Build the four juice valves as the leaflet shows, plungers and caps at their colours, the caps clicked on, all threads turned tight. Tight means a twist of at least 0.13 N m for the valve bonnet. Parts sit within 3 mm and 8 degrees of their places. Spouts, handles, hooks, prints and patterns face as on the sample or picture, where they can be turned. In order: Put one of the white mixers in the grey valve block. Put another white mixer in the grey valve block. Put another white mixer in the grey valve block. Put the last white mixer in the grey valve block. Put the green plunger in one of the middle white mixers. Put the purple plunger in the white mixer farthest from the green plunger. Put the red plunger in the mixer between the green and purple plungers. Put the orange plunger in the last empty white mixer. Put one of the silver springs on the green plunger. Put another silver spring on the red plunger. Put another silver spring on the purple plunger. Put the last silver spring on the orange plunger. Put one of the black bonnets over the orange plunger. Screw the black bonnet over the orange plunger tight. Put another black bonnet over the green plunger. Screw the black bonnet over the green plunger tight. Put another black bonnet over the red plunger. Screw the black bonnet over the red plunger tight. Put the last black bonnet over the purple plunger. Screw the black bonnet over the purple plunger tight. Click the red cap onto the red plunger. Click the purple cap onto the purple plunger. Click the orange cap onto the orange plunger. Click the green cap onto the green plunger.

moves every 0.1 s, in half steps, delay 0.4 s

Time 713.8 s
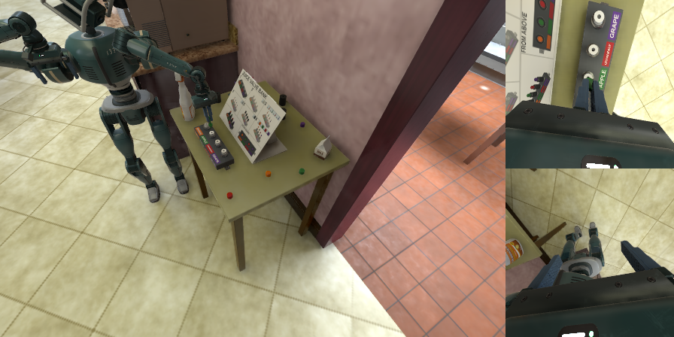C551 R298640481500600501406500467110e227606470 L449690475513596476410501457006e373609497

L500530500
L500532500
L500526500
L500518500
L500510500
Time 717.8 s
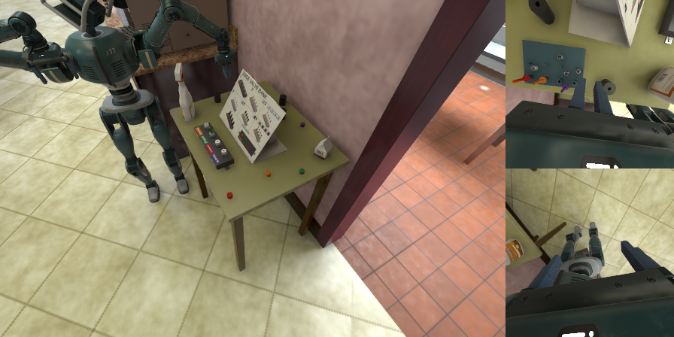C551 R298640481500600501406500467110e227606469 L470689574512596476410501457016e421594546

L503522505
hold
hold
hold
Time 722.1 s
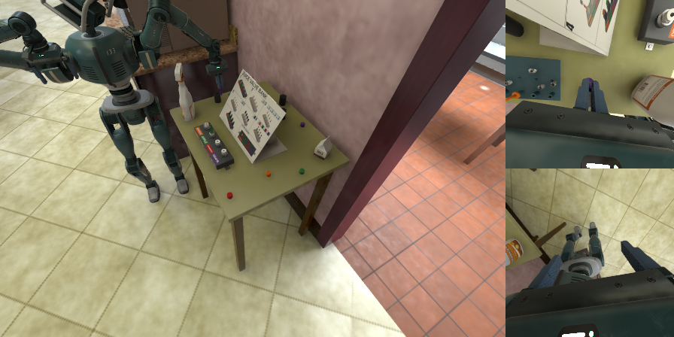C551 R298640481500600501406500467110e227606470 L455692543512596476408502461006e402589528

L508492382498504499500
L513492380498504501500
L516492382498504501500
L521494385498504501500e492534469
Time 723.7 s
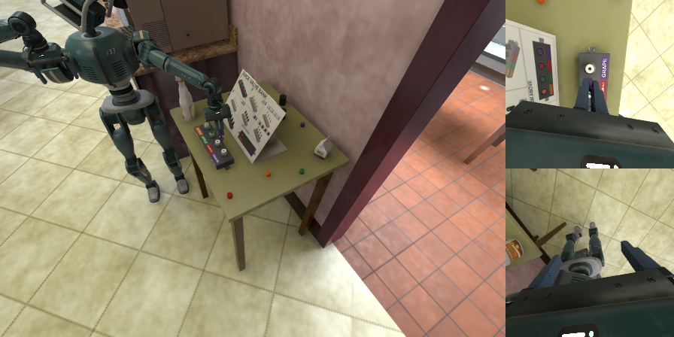C551 R299640480500600501406500467110e227606470 L465688446509597476404502472006e397623497

hold
hold
hold
hold
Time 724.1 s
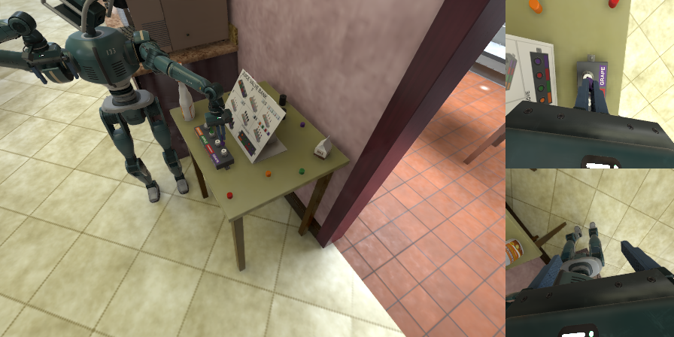C551 R298640481500600501406500467110e227606470 L466689443508597476404502473006e400627497

L501512502
L501524502
L500532500
L500532500
L501528502
L500518500
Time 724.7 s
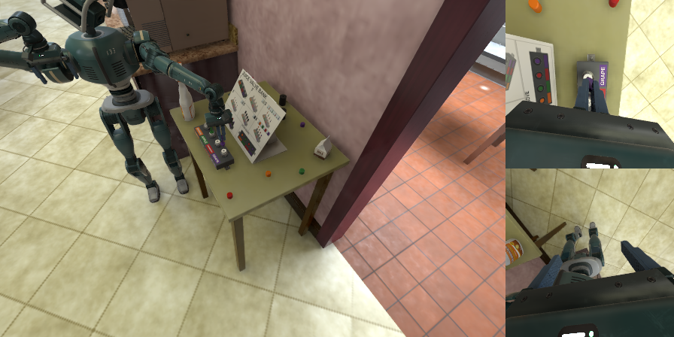C551 R298640481500600501406500467110e227606470 L466691443508597476404502473006e400627497

L500508500
hold
L500500500
hold
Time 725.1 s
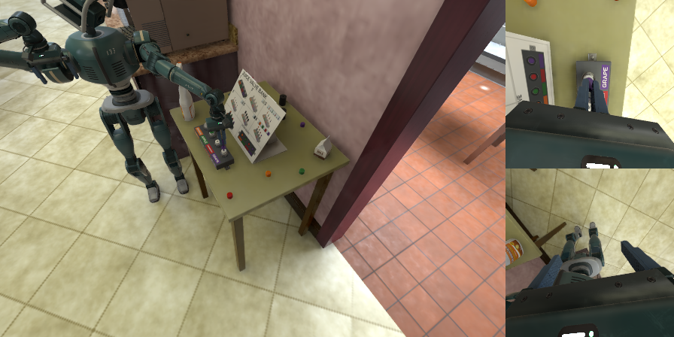C551 R298640481500600501406500467110e227606470 L466698443508597476404502473006e400630496

L500502500
L500510500
L499516498
L499518498
L500514500499500498510
L500508500
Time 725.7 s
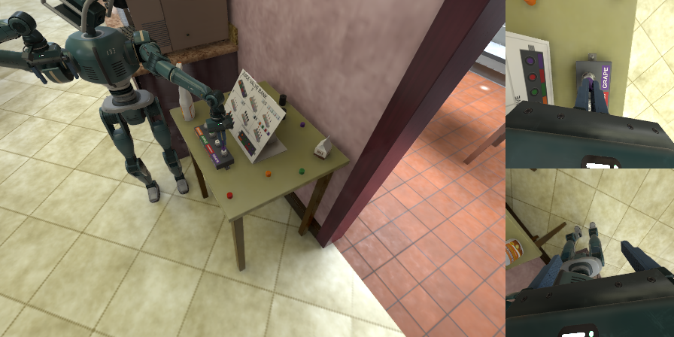C551 R298640481500600501406500467110e227606470 L466698443508597476404502473006e400631496

hold
hold
hold
hold
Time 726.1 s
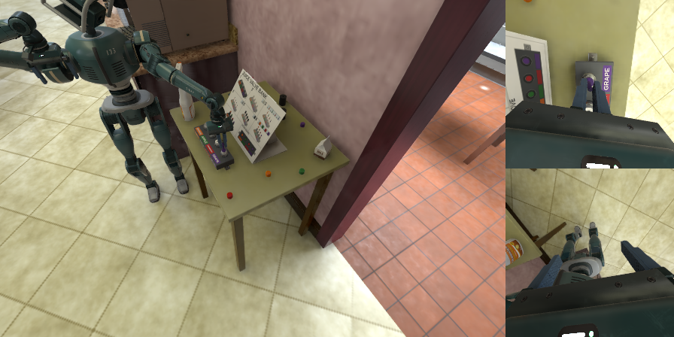C551 R298640481500600501406500467110e227606470 L466702443509597475404502473016e400632496

L499480504
L499458511e495464505
L493442537
L489438565
L482448588
L479462601501500502500
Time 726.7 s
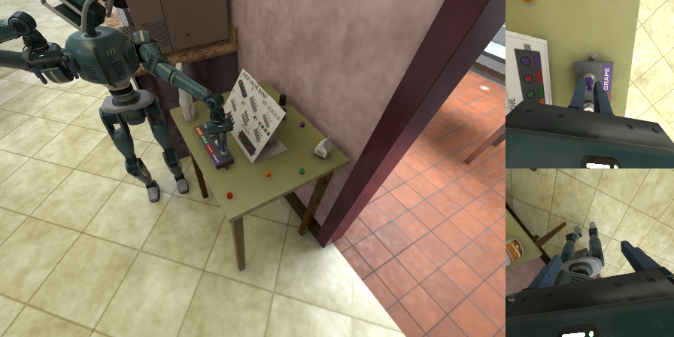C551 R299640480500600501406500467110e227606470 L466699444509597476404502473016e399629496

L480474609
L479482613e475438530
L477488616e482442534
L477492614e488448534
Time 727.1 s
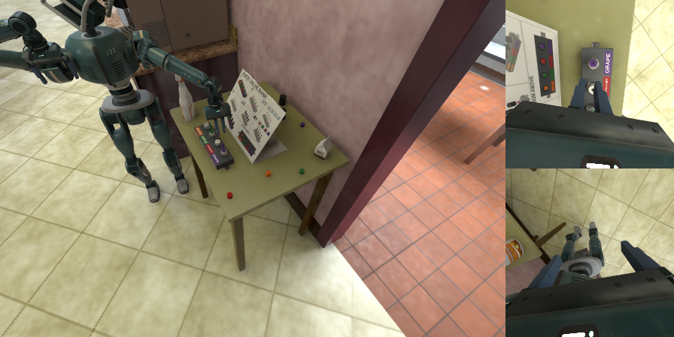C551 R298640481500600501406500467110e227606469 L463687459509596475404502473016e390612499

L479496615e495454536
L480500617e502458539
L482502617e509462541
L486502618e518466545
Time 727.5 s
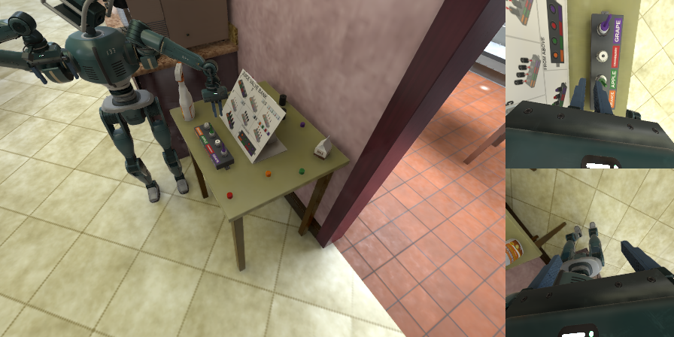C551 R298640481500600501406500467110e227606469 L459684484509596474404501473016e386599506

L492504618e528470549
L496504617e535474553
L504506617
L513508617
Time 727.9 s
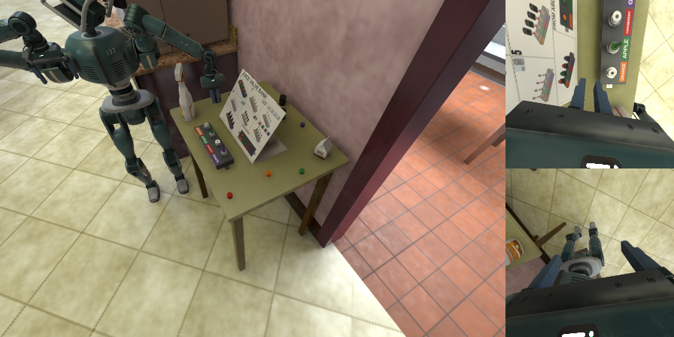C551 R298640481500600501406500467110e227606469 L455683506509596474404501473016e387592513

L520508615
L530510612e563500566
L544512608
L555514603
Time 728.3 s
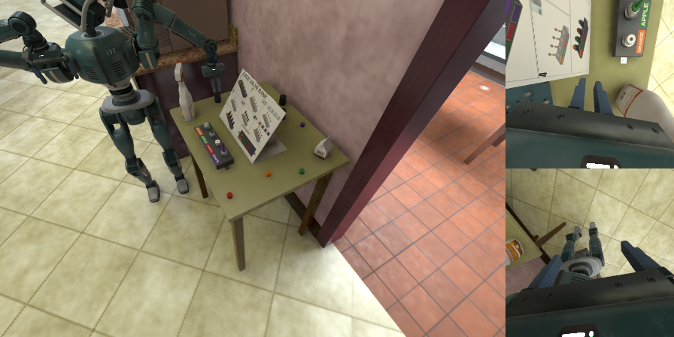C551 R298640481500600501406500467110e227606470 L455685532509596474404501473016e395586525

L565516596
L573518588
L580518580
L584520575500500500503e559554565
